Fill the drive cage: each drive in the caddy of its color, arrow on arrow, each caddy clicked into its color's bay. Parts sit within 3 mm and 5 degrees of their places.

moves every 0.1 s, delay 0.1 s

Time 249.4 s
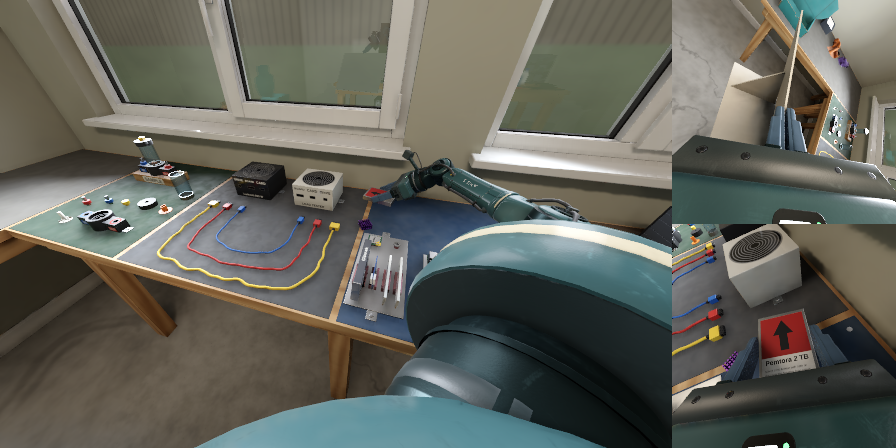C538 R539598416429557541550501587069e595561320 L364507175432565535497450587002e443520117 E458538

B496506460
B495507452
B494508445
B493509439
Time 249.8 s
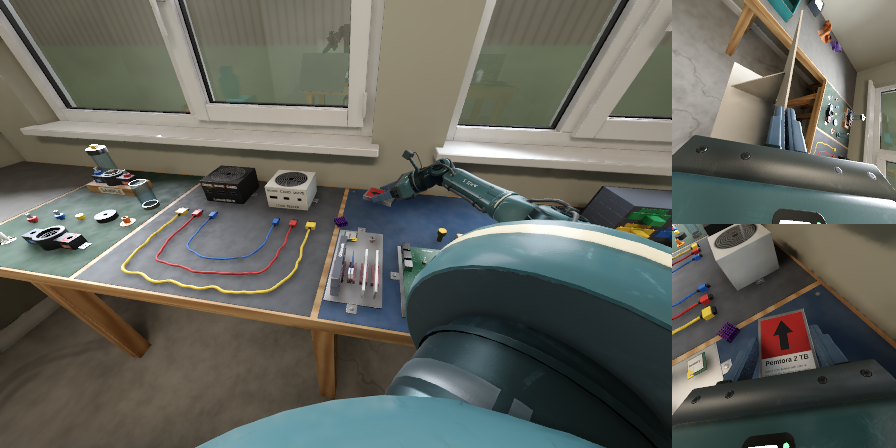C538 R539598416429557541550501587069e595561320 L364507175432565534497451587002e443520117 E458538

B493510433
B492511428
B492512424
B492512421
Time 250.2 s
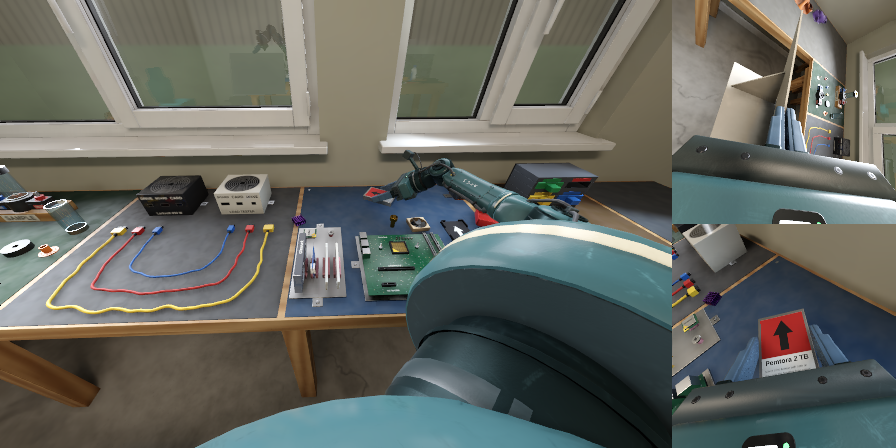C538 R539598416428557541550501587069e595561320 L364507175432565534497451587002e443520117 E458538

B492512421
B492512420
B492512420
B492512422
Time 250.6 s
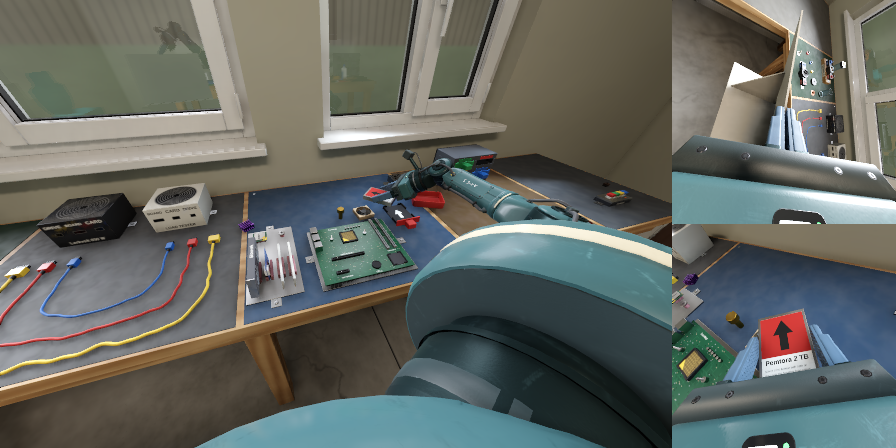C538 R539598416428557541550501587069e595562320 L364507175432565534497450587002e443520117 E458538

B492511426
B492510430
B493510435
B494509440
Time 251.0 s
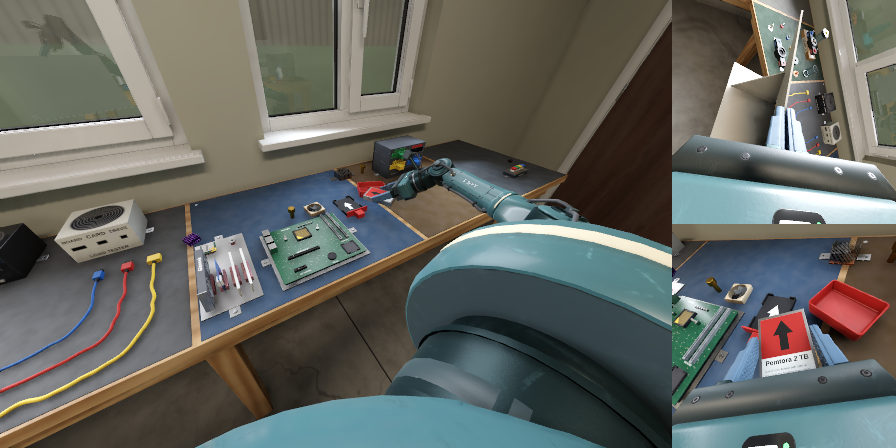C538 R539598416428557541550501587069e595562320 L364507175432565534497450587002e442520117 E458538

B495508447
B495507454
B496505462
B497504472
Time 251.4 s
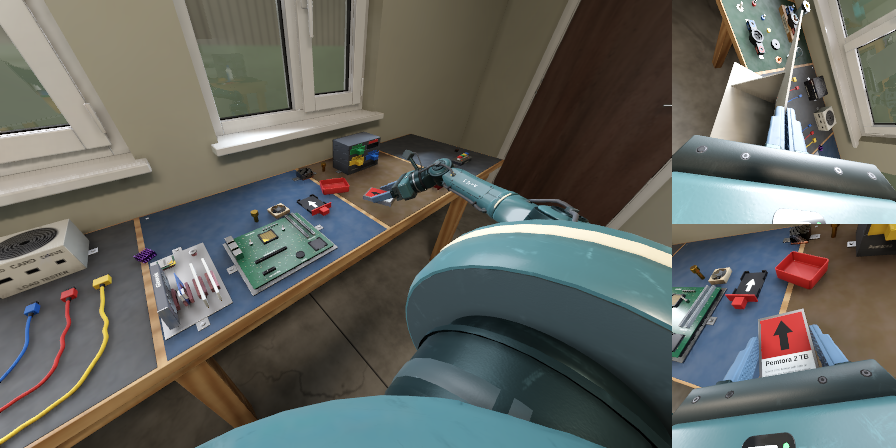C538 R539598416428557541550501587069e595562320 L364507175432565535497450587002e443520118 E458538

B498503481
B499501490
hold
hold
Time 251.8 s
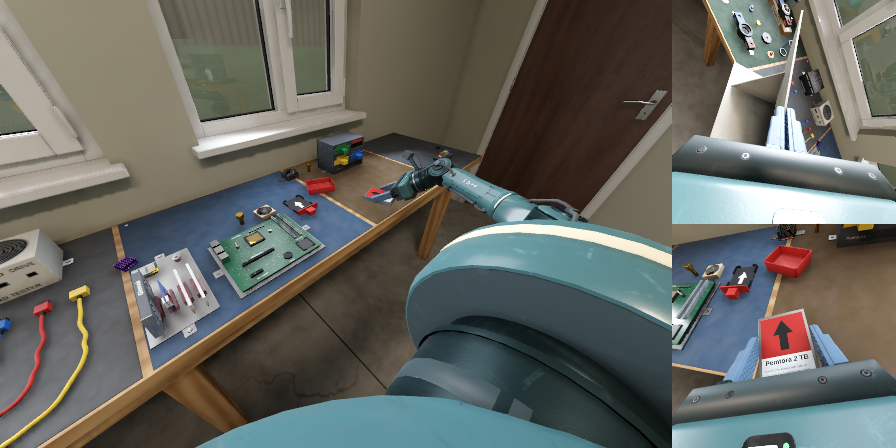C538 R539598416428557541550501587069e595561320 L364507175432565535497450587002e443520117 E458538

hold
hold
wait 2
R496497499500501500500
R489494498500502500500
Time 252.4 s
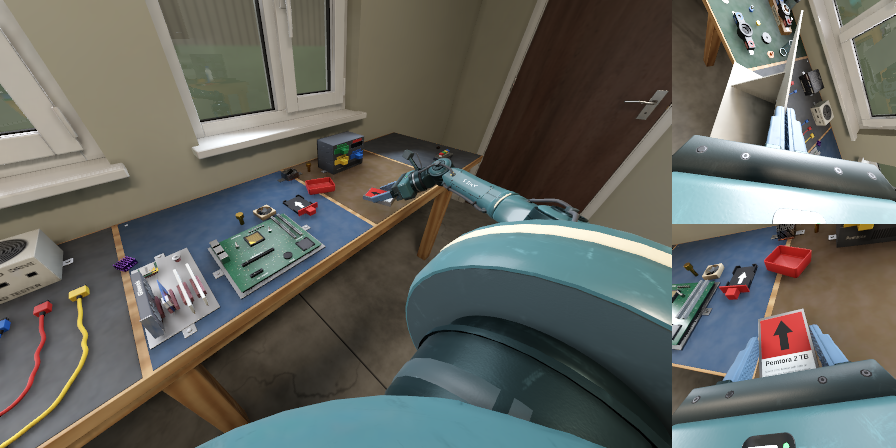C538 R539598416429557541550501587069e595561320 L364507175432565535497450587002e443520117 E458538

R479490497500504500500
R471489495500505500500
R465490494500505500500
R462493494500505500500
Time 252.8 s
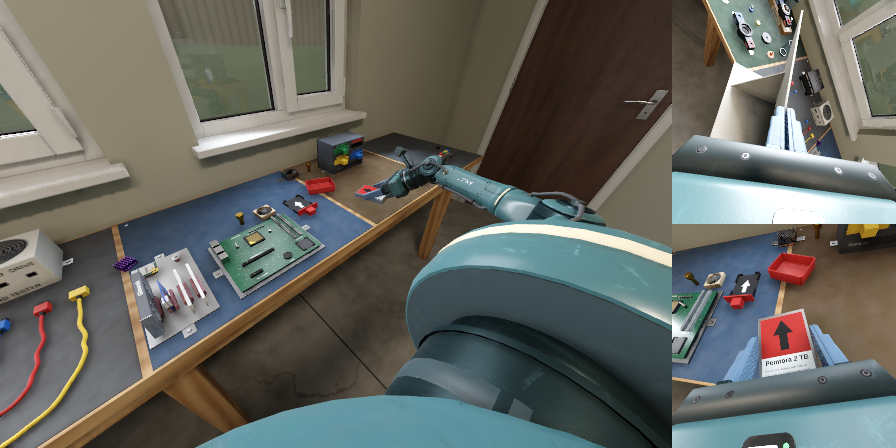C538 R528594414432557545555501583069e596556321 L364507175432565535497450587002e443520117 E458538

R460496494500506500500
R459499493500506501500
R459502493500505501500
R459505493500505500500
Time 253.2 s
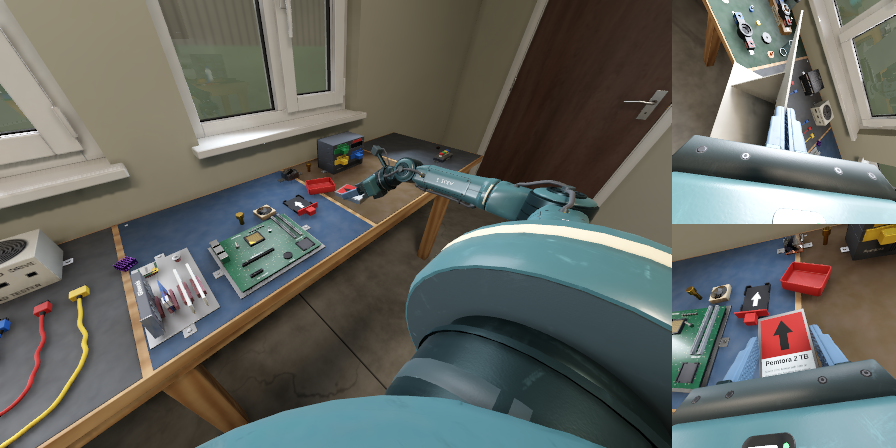C538 R511593412435557551562501578069e591557325 L364507175432565535497450587002e443520117 E458538

R460508494500506500500
R462511494501506501500
R467514495501506501500
R471515496500506500500
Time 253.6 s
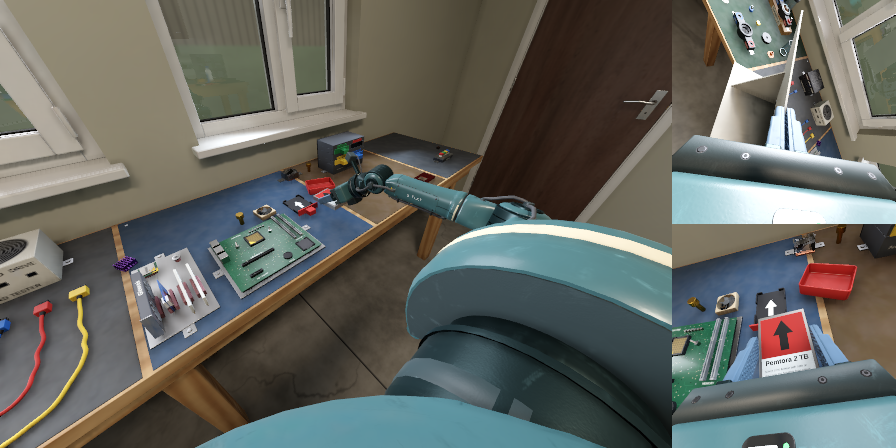C538 R493598409440556556569500573069e581569328 L364507175432565535497450587002e443520117 E458538

R479513497500504500500
R488510498500502500500
R495505499500501500500
R499501500
